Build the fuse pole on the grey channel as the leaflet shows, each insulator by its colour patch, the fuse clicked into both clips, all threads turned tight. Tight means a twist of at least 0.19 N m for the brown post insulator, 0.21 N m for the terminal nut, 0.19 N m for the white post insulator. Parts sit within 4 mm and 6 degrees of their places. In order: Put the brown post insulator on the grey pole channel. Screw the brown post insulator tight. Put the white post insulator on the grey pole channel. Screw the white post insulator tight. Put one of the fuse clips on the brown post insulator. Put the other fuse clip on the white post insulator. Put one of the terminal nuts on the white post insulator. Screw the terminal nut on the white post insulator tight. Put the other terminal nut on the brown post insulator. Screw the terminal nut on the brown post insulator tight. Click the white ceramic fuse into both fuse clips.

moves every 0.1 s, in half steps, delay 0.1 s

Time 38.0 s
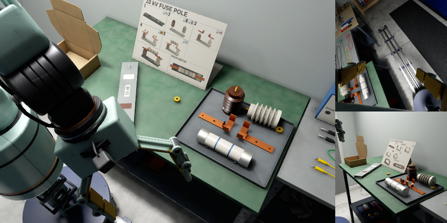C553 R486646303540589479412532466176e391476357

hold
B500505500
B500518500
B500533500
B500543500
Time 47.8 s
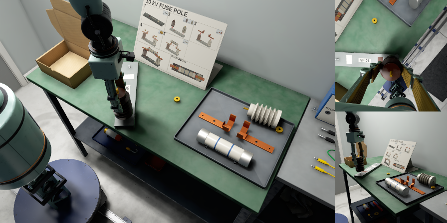C553 R447695414500600500493500400075e421496409

hold
hold
hold
hold
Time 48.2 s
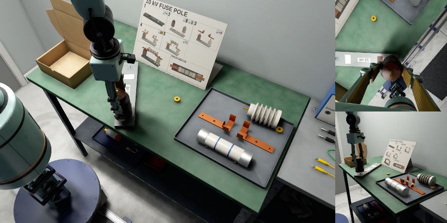C553 R447695414500600500493500400075e421496409

hold
R500498500
R502504499
R502506499
R501504497
R499504498
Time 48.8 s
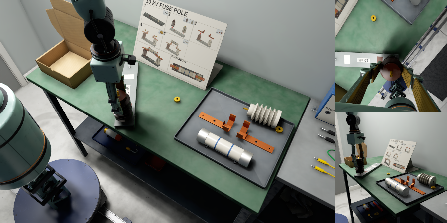C553 R448697413500600500493500400075e424497409

R500508500
R500510500
R500508500500498500500
R500506500
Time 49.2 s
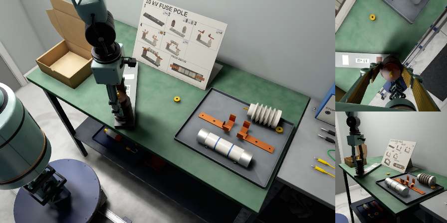C553 R448700413500600500493500400075e427500410

R500506500
hold
hold
R500502500500506500500
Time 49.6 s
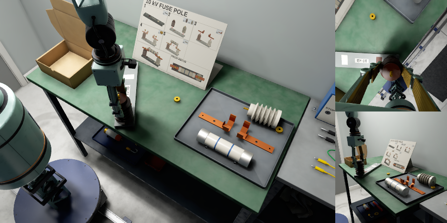C553 R448701413500600500493500400075e427500410

R500502500500534500500
R500502500500566500500
R500502500500582500500
R500502500500584500500
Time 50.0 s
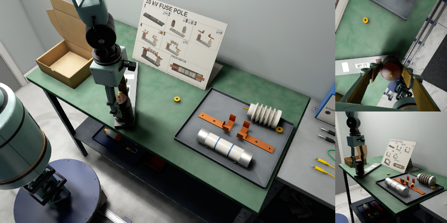C553 R448701413500600500463500407075e427500410

R500502500500586500500
R500502500500586500500
R498502501500586500500
R498502501500586500500
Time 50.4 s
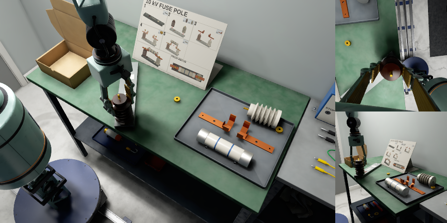C553 R448701413500600500416500446075e427500410

R497502499500584500500
R497502499502586499500
R497502499500586500500
R497502499500584500500
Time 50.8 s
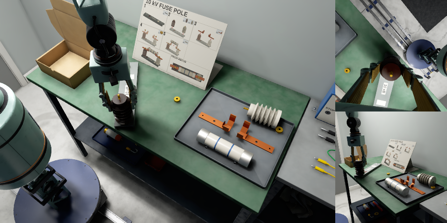C553 R448701413500600500400500504075e428500410

R497502499500586500500
R497500499500588500500
R497500499500586500500
R497500499500586500500
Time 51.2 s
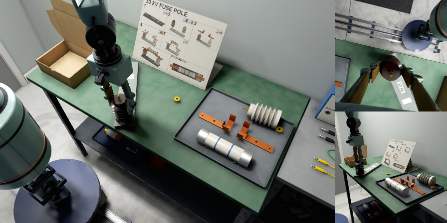C553 R448701413500600500421500561075e428500409

R497500499500584500500
R498500501500586500500
R498500501500586500500
R498500501500586500500
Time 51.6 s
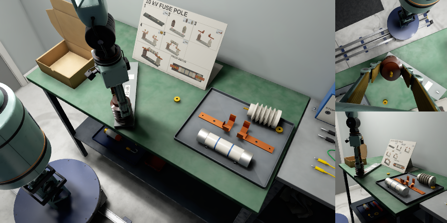C553 R448701413500600500471500596075e427500410

R498500501500584500500
R498500501500586500500
R498500501501586502500
R498500501501586502500
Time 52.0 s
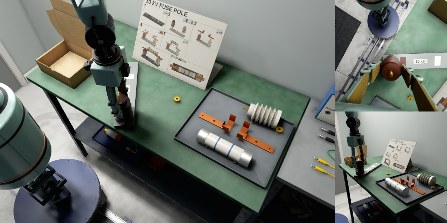C553 R448701413500600500531500595075e427500410

R498500501500584500500
R498500501500584500500
R500500500500586500500
R500500500500586500500
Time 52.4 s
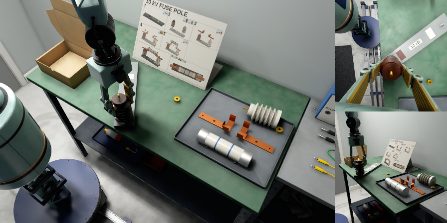C553 R448701413500600500580500560075e428500410

R500498500500586500500
R500498500500586500500
R500498500500584500500
R500498500500584500500
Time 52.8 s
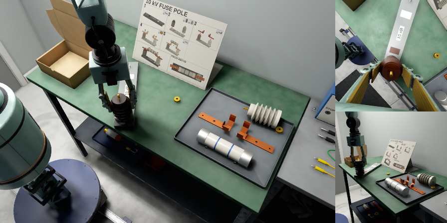C553 R448701413500600500600500502075e427500410

R500498500500584500500
R500498500500584500500
R501498502500586500500
R503498501500586500500
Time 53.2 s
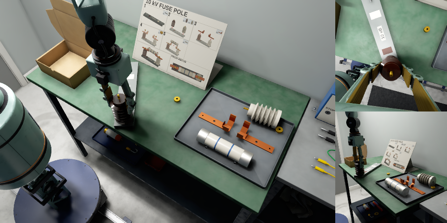C553 R448701413500600500583500444075e428500410

R502498499500584500500
R502504499502574499512
R500504500502544499500
hold
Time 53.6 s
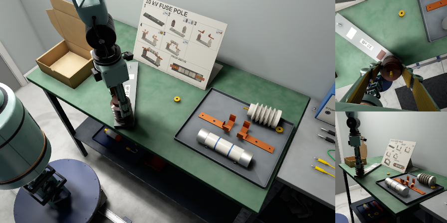C553 R448701413501600500541500409075e428500410

hold
hold
R501498502
hold
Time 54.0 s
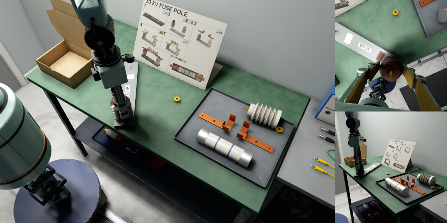C553 R448702413501600500539500408087e428501410

hold
hold
R500500500500468500500
R500500500500434500500
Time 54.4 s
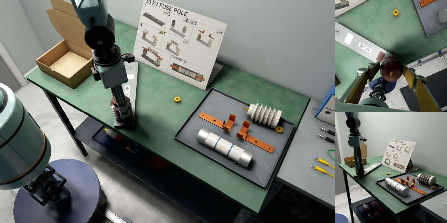C553 R448702413500600500541500409087e428501410

R500500500500416500500
R500500500500416500500
R500500500500416500500
R500500500500416500500
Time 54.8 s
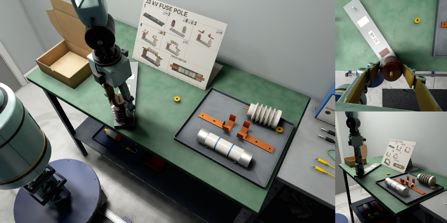C553 R448701413500600500585500447087e428501410

R500500500500416500500
R499500498500418500500
R500500500500418500500
R500500500500416500500
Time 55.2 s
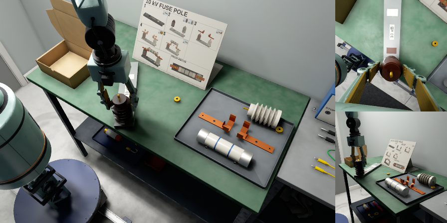C553 R448701413500600500600500505087e428501410

R500500500500416500500
R500500500500418500500
R500500500500418500500
R500500500500416500500
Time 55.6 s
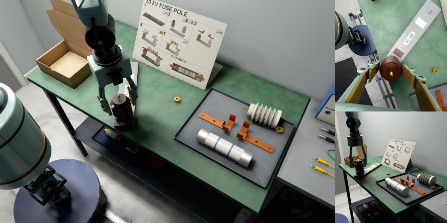C553 R448701413500600500579500561087e428501410

R500500500500416500500
R500500500500416500500
R500500500500418500500
R500500500500418500500
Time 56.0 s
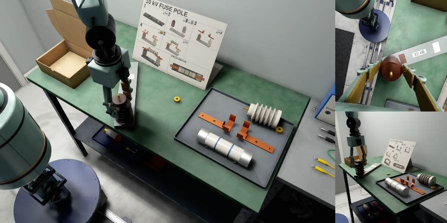C553 R448701413500600500530500596087e428501410

R500500500500418500500
R500500500500416500500
R499500498500416500500
R500500500500416500500
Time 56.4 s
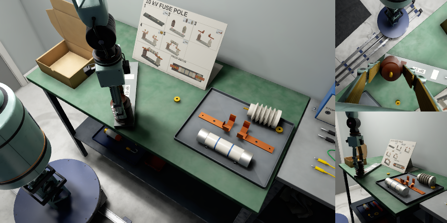C553 R448701413500600500470500595087e428501410

R500500500500418500500
R500498500500418500500
R500500500500418500500
R500500500500416500500
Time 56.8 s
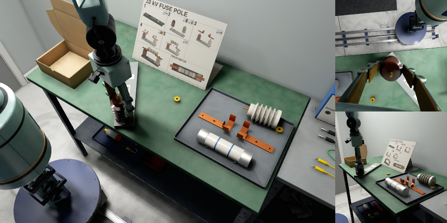C553 R448701413500600500421500561087e428500410

R500500500500416500500
R500498500502418499500
R500500500502418499500
R500500500500426500500
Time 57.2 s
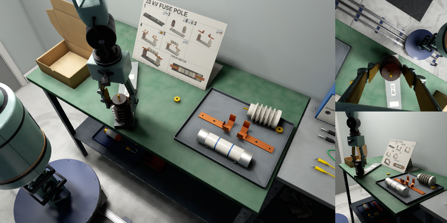C553 R448701413500600500400500507087e428500410

R500500500500458500500
hold
hold
R500500500500500500486
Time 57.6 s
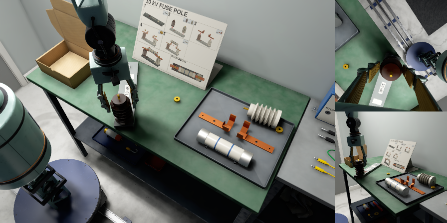C553 R448701413500600500402500480087e428500410

hold
hold
hold
R500500500500514500500
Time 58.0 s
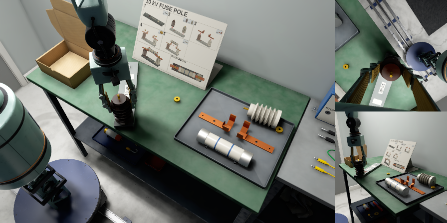C553 R448701413500600500402500479076e428500410

R500500500500544500500
R500500500500572500496
R500500500500582500500
R500500500500582500500
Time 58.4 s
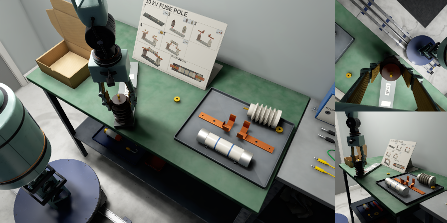C553 R448701413500600500401500516076e428500410

R500500500500582500500
R500500500500584500500
R500500500500584500500
R500500500500584500500
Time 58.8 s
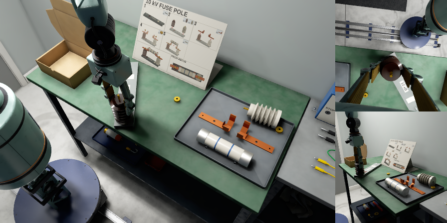C553 R448701413500600500428500569076e428500410

R500500500500582500500
R500500500500582500500
R500500500501582502500
R500500500501584502500
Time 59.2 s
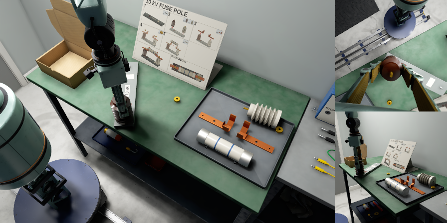C553 R448701413501600500480500598076e428500410

R500500500501584502500
R500500500500584500500
R500500500500582500500
R500500500500584500500
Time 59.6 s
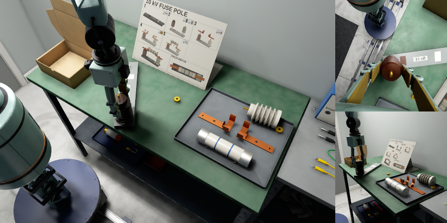C553 R448701413500600500539500592076e428500410

R500500500501586502500
R500500500501584502500
R500500500500584500500
R500500500499584498500
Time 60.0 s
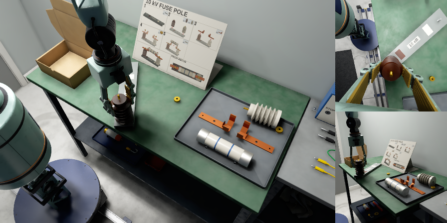C553 R448701413500600501585500552076e428501410

R500500500500582500500
R500500500500584500500
R500500500500584500500
R500500500500588500500
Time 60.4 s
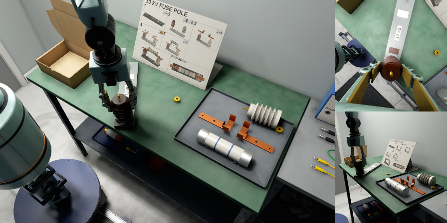C553 R448701413500600500600500497076e428501410

R500500500500586500500
R500500500500584500500
R500500500500586500500
R500500500500586500500
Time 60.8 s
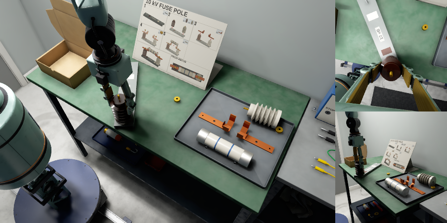C553 R448701413500600500579500439076e428501410

R500500500500584500512
R500500500500564500500
R500500500500530500500
hold
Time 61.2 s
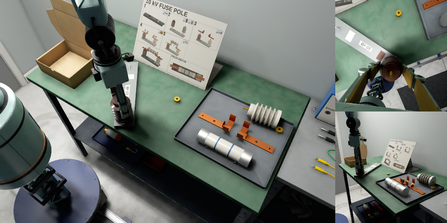C553 R448701413501600500539500408088e428501410

hold
hold
R500500500500466500500
R500500500500432500500
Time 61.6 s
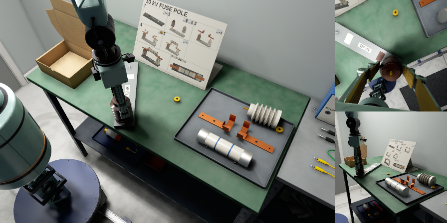C553 R448701413500600500540500409088e428501410

R500500500500416500500
R500500500500418500500
R500500500500416500500
R500500500500416500500
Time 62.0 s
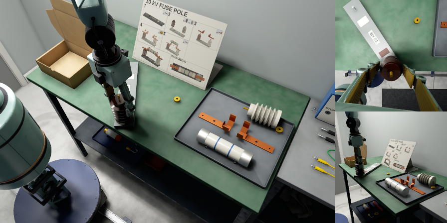C553 R448701413500600500585500447088e428501410

R500500500500418500500
R500500500500418500500
R500500500500416500500
R500500500500416500500
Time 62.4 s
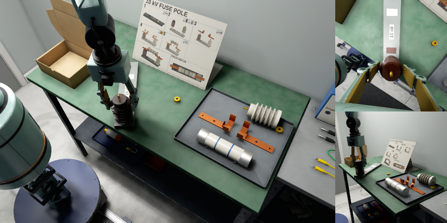C553 R448701413500600500600500505088e428501410

R500500500500418500500
R500500500500418500500
R500500500500418500500
R500500500500416500500
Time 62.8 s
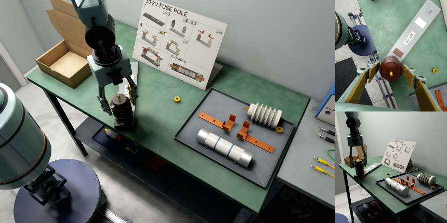C553 R448701413500600500579500561088e428501410

R500500500500416500500
R500500500500418500500
R500500500500418500500
R500500500500416500500
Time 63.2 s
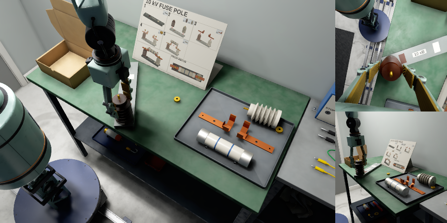C553 R448701413500600500530500595088e428501410

R500500500500416500500
R500500500500418500500
R500500500500418500500
R500500500500418500500
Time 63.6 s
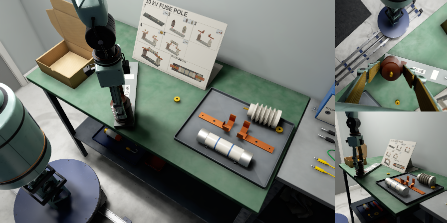C553 R448701413500600500470500595088e428501410

R499500498500416500500
R499500498500416500500
R500500500500416500500
R500500500500418500500
